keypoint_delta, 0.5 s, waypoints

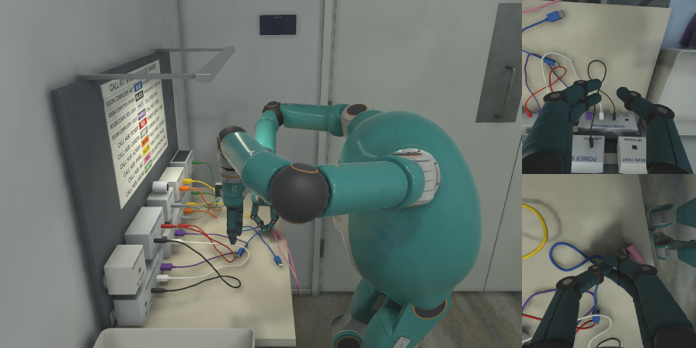R 6 655 1141, 0 100 0, 95 0 -32, 0, tips 0 -4 144, 12 0 145, -12 0 145. L -72 500 842, -3 100 0, -2 0 -100, 21, tips 0 20 145, 12 -19 146, -12 -18 146. Base. Camera 682, 0 38 93, 100 1 0

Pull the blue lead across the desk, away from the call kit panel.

R502500513501501501501501501t500531478i500476485m500475483 L500500500500500495500500504t500500500i500500500m500500500 B500500500
